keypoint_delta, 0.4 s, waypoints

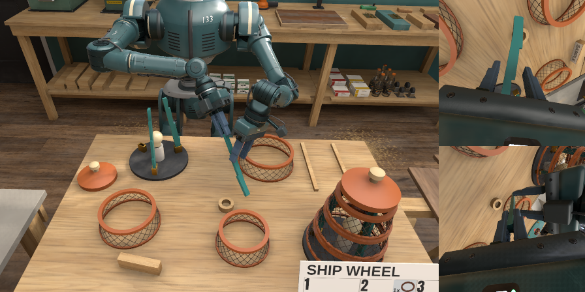R 29 569 762, 42 72 -56, 70 -65 -31, 7. L 70 611 701, -31 93 -18, -62 -34 -70, 42. Base. Camera 766, 1 63 77, 100 -2 0

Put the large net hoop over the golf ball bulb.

R494488506502503507492512510 L562484550493496501521498462
